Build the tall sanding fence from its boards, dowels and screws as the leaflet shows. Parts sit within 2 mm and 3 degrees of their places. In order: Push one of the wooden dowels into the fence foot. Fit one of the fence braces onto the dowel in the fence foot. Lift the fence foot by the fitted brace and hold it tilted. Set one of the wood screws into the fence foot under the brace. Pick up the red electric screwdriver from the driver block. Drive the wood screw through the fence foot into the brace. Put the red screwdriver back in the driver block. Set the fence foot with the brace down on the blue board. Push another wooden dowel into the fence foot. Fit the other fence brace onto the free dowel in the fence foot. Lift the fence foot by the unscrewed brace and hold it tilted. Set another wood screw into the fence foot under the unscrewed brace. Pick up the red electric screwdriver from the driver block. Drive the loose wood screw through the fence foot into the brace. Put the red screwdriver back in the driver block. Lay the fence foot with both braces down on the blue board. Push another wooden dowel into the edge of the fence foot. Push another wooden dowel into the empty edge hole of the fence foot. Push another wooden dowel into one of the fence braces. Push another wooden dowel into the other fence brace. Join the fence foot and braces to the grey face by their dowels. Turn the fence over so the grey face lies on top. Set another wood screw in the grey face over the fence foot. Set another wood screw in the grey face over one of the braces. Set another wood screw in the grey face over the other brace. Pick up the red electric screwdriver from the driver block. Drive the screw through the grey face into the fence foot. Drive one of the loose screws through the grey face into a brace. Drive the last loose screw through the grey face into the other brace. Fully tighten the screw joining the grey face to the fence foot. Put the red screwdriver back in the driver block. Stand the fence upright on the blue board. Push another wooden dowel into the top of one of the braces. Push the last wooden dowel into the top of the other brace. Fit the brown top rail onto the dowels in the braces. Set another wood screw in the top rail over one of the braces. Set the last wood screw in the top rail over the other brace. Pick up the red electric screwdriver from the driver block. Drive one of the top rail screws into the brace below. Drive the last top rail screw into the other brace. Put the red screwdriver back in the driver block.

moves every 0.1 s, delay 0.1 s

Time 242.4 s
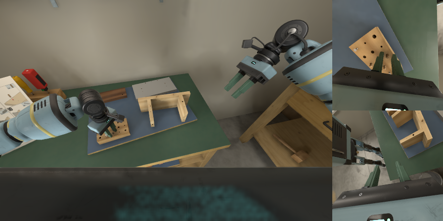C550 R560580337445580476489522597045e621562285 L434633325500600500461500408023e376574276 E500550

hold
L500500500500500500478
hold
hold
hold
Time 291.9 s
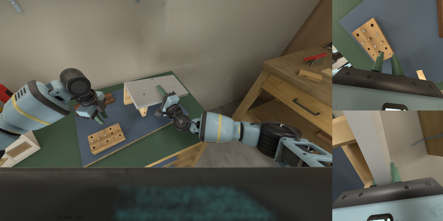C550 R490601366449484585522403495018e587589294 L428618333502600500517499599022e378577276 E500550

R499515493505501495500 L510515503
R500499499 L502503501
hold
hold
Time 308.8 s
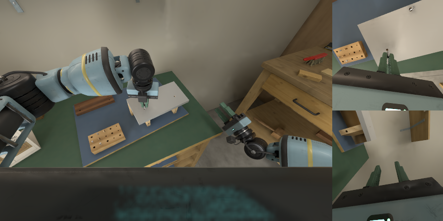C550 R561607345449482584509402484040e635569261 L475603343491599514600509505006e410553306 E500550

hold
hold
L499498502499499500500
L498497503
L498499503499500500500
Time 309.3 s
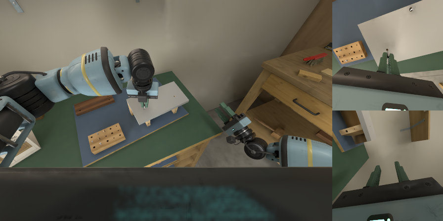C550 R561607345449482584509402484040e635569261 L474603344491599513599508506006e410553306 E500550

L499503502
L499508501
L499511501
L499511501
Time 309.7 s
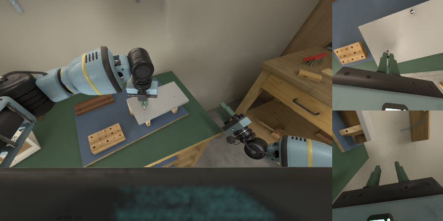C550 R561607345449482584509402484040e635569261 L474604345491599513599508506006e410554306 E500550

L499510502
L499507501
hold
hold
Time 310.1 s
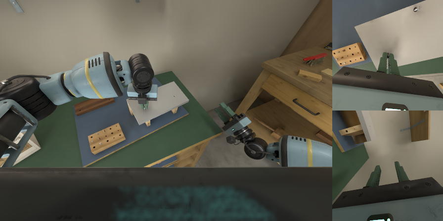C550 R561607345449482584509402484040e635569261 L473608345491599513599509506006e410556306 E500550

L500500500500500500514
hold
hold
hold
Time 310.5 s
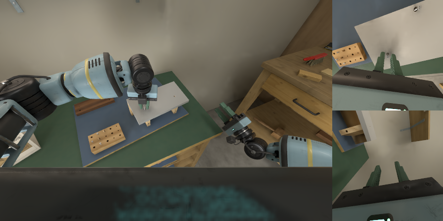C550 R561607345449482584509402484040e635569261 L473608345491599513599508506020e409556306 E500550

L500497499500499500500
L496486494500495499500
L489477487500490498500
L476488481500482497500
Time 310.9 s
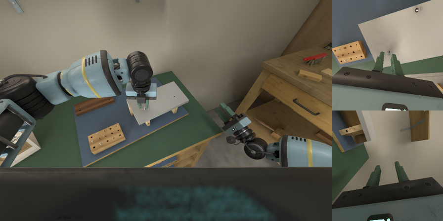C550 R561607345449482584509402484040e635569261 L472604343491599512599507511020e408555305 E500550

L466508476499475495500e463506482
L460518475498471495500
L460518475498471495500
L461518475499471495500
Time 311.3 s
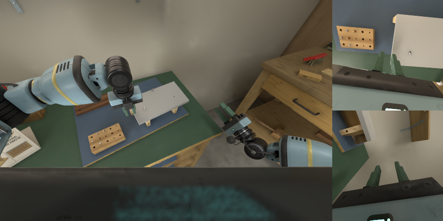C550 R561607345449482584509402484040e635569261 L458607333493599508589502546020e394557299 E500550

L461518474499471496500
L461518474498471496500
L461518475497471496500
L461518475497471497500
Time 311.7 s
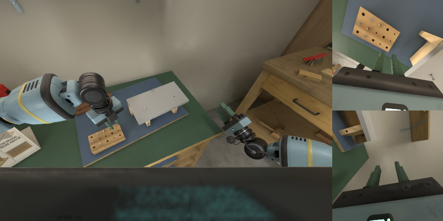C550 R561607345449482584509402484040e635569261 L441614322497600504561499580020e378561284 E500550

L462519476498472497500
L468525480498476498500e478498467
L477530485498482498500e486500476
L488522492499490499500
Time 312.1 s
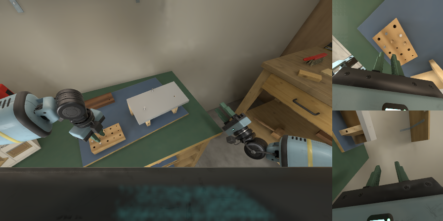C550 R561607345449482584509402484040e635569261 L426624313499600500526500597020e366562268 E500550

L496509497
hold
hold
hold
hold
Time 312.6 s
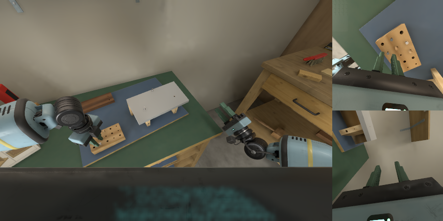C550 R561607345449482584509402484040e635569261 L424628311500600500521500598020e364562265 E500550

hold
L499505501
L499510501499501500500
L499512500
L500510500
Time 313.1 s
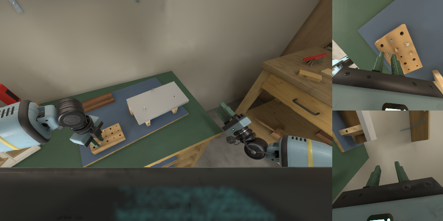C550 R561607345449482584509402484040e635569261 L423631311500600499521501598020e364563265 E500550

L500506500
hold
hold
L500500500500500500497
hold
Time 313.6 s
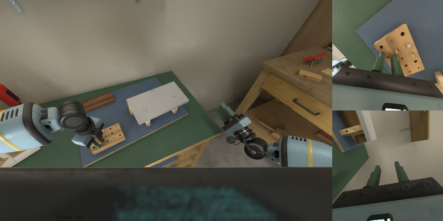C550 R561607345449482584509402484040e635569261 L423633311500600499522501598020e365564265 E500550

L500500500500500500497
hold
L500500500500500500497
hold
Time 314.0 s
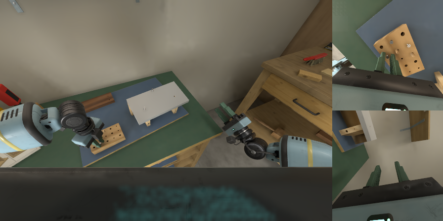C550 R561607345449482584509402484040e635569261 L423633311500600499522501598014e365564265 E500550

L500500500500500500497
hold
L500500500500500500497
hold
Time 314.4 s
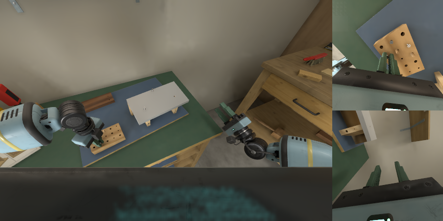C550 R561607345449482584509402484040e635569261 L423633311500600499522501598007e365564265 E500550

hold
hold
hold
L500489500
L500477500
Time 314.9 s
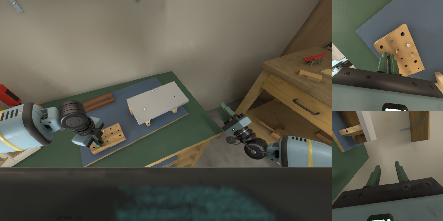C550 R561607345449482584509402484040e635569261 L423633311500600499522501598006e365564265 E500550

L501467501
L503461502
L510457507501499501500
L520457512501498501500
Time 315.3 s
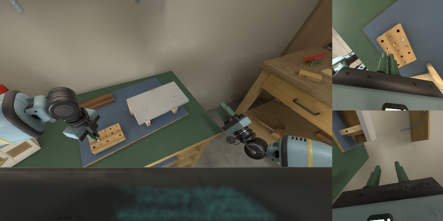C550 R561607345449481584509402484040e635569261 L424617312500600499521501598006e364560265 E500550

L529461518501497501500e519491534
L534468522501497501500
L539478525502497501500
L543486527502496501500
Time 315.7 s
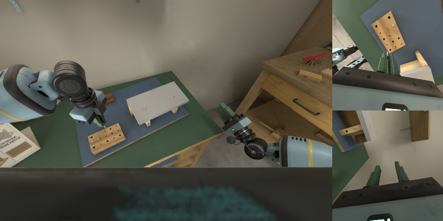C550 R561607345449482584509402484040e635569261 L437602320499600501518499598006e371556278 E500550

L545492527502496502500
L545495528503496502500
L545497528503496501500
L545497528503496501500e544495527
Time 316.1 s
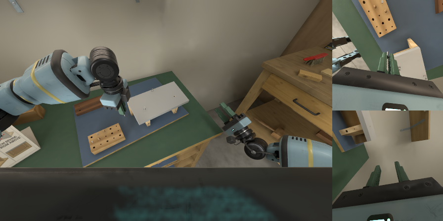C550 R561607345449482584509402484040e635569261 L457599332496600504511496599006e389557295 E500550

L545497528503497501500e545493523
L545497528504497501500e547494520
L545497528503496501500e548494517
L545497528503496501500
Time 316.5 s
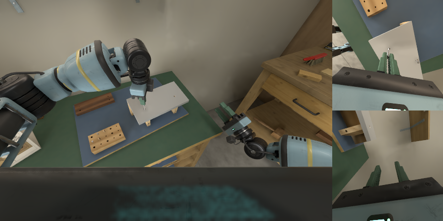C550 R561607345449482584509402484040e635569261 L476598345494600507506493600006e409555306 E500550

L545497528503496500500
L545497529504496500500
L544496529504496501500
L543498528503497501500
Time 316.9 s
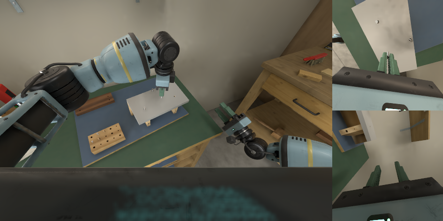C550 R561607345449482584509402484040e635569261 L496596357492599510500490599006e433552311 E500550

L536509525503498500500
L526519522503498500500
L513517514
L504508505
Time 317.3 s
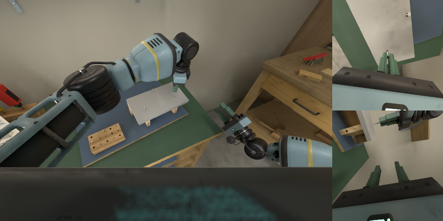C550 R561607345449482584509402484040e635569261 L510601366491599513496487599006e456550309 E500550

hold
L499501501
hold
hold
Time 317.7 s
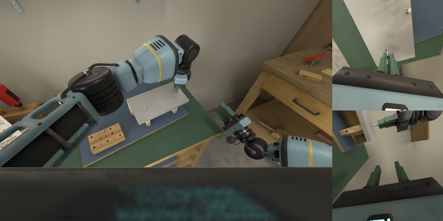C550 R561607345449482584509402484040e635569261 L510602367491599513496486599006e458551308 E500550

hold
hold
L500501497
L502502496
L501504497
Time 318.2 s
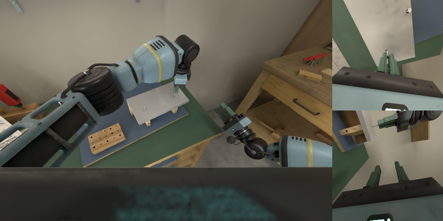C550 R561607345449482584509402484040e635569261 L510602367491599513496486599006e458551308 E500550

L500505499
L499508501
L499510502
L500512502
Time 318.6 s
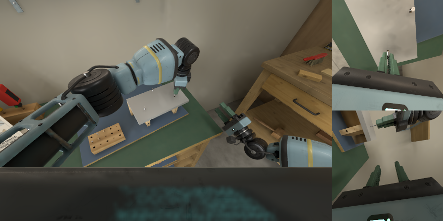C550 R561607345449482584509402484040e635569261 L510605366491599513496486599006e457552308 E500550

L500510502
L499506501
Le498498501
hold
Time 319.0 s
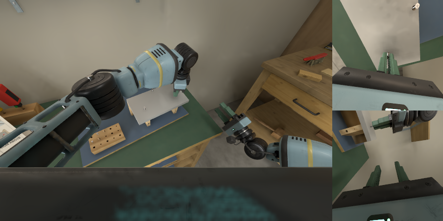C550 R561607345449482584509402484040e635569261 L510609367491599513496486599006e458554308 E500550

L500500500
L500500500500500500514
hold
hold
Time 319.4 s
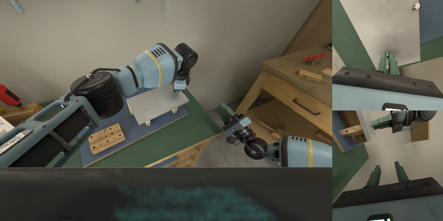C550 R561607345449482584509402484040e635569261 L510609367491599513496486599015e458553308 E500550

hold
L500497500
L501485498
L502471496
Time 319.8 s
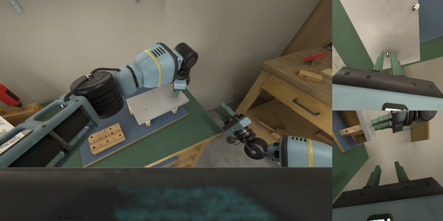C550 R561607345449482584509402484040e635569261 L510608366491599513496486599020e458553308 E500550

L502463496
L501465498
L501479499
L500493500
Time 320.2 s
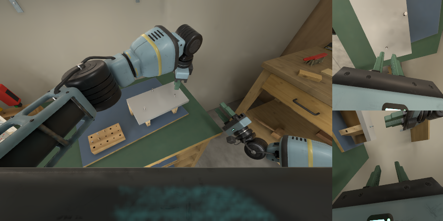C550 R561607345449481584509402484040e635569261 L511593366491599514496486599020e457547309 E500550

hold
hold
hold
B498502498
B495506494
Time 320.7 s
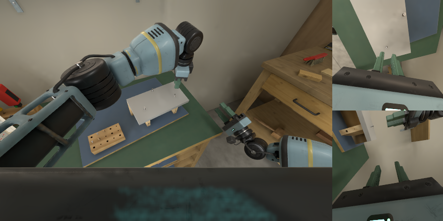C550 R561607345449482584509402484040e635569261 L510592365491599513496486599020e457546309 E500550

B492511490
B489516486
B486520482
B483524479
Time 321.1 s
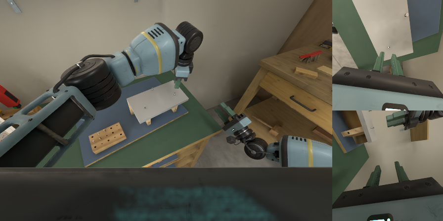C550 R561607345449482584509402484040e635569261 L510593365491599513496486599020e457546308 E500550

B481528476
B479531473
B477533470
B476535468
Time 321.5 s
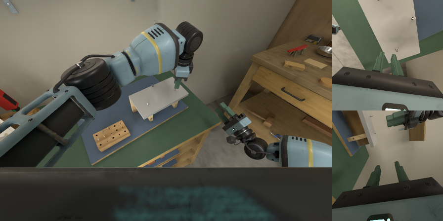C550 R561607345449482584509402484040e635569261 L510593365491599513496486599020e457546309 E500550

B475537467
B474538466
B474539466
B474539465
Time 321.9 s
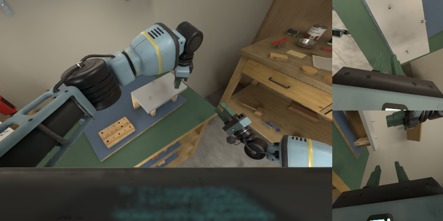C550 R561607345449482584509402484040e635569261 L510593365491599513496486599020e457546309 E500550

B474538466
B475536467
B476534469
B477533471
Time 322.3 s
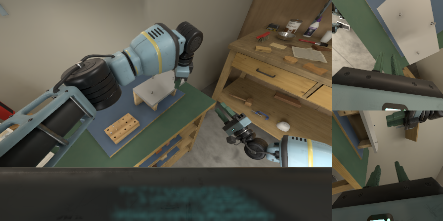C550 R561607345449482584509402484040e635569261 L511592366491599513496486599020e458546309 E500550

B479530473
B482527476
B484523480
B487518483
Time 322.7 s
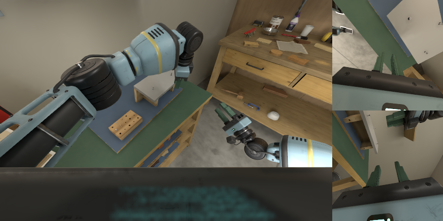C550 R561607345449481584509402484040e636569261 L511592366491599513496486599020e458546309 E500550

B490514487
B493510491
L501501501 B496506495
hold
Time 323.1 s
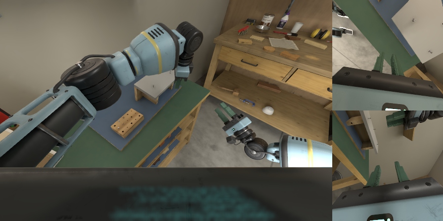C550 R561607345449482584509402484040e635569261 L511592366491599513496486599020e458546309 E500550

hold
hold
hold
hold
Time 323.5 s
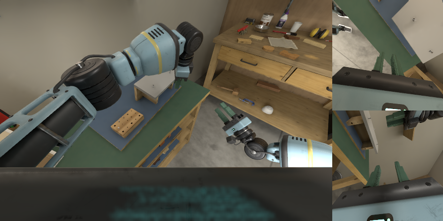C550 R561607345449482584509402484040e635569261 L510593365491599513496486599020e457546308 E500550

L477499495499503500500
L454499491498506500500
L442499490498506500500
L443498489498506500500e439505501
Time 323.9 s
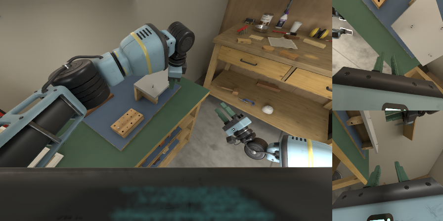C550 R561607345449482584509402484040e635569261 L501592364492599513500487599020e445548311 E500550

L445497488497507500500e442502496
L446497488497507500504e445502492
L445498488497507500500
L444498489498506501500
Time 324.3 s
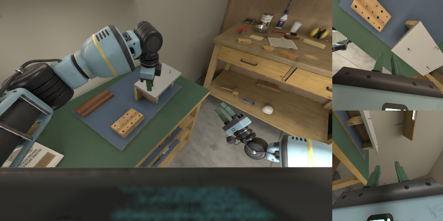C550 R561607345449481584509402484040e635569261 L477591359493599511510489599025e420550309 E500550

L444498489498506501500
L445497489498507500507
L446498489497507500500e456498478
L446497489497506500505e459496476
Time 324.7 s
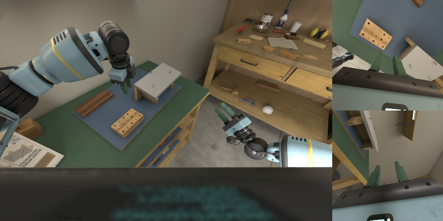C550 R561607345449482584509402484040e635569261 L453590354494599510520491598031e399551302 E500550

L446497490498506500500e462497474
L446497490498507500506
L446498489498507500500
L445498489498506500505
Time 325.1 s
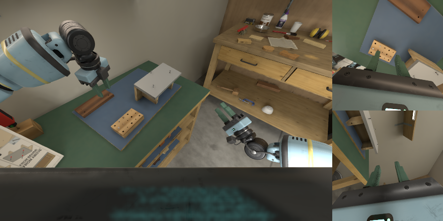C550 R561607345449481584509402484040e635569261 L430588349495600508530494595042e382550290 E500550

L445497490498506500500
L446497490498506500506
L446498489498506500500
L445497490498507500504
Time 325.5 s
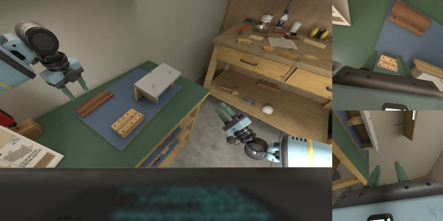C550 R561607345449482584509402484040e635569261 L406587344496600506539496592053e370549277 E500550

L445497490499507500500e483493473
L446498489499506500503e486493475
L446497490498506500500e489495478
L445497490498507500503
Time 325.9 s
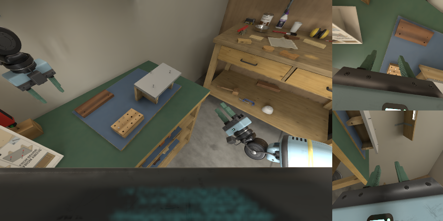C550 R561607345449482584509402484040e635569261 L382586339498600505548497588060e362547266 E500550

L445498490498507500500
L445496490499507500500
L446497490499507500500
L446497489499506500500
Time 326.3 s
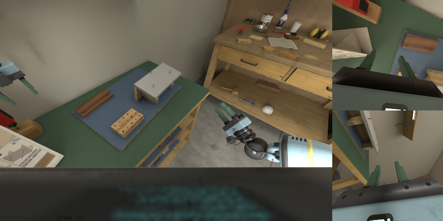C550 R561607345449482584509402484040e635569261 L359584335499600503557499582063e359546259 E500550

L445497489499506500500
L445497490498507500500
L447499491498507500500
L452502492499506501500
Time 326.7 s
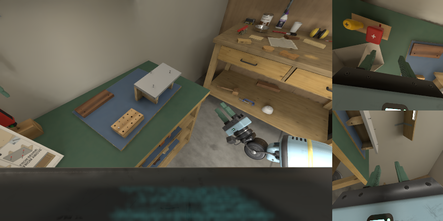C550 R561607345449482584509402484040e635569261 L335583330500600501564499577063e359545259 E500550

L471503495500504501500
L490502499
hold
hold
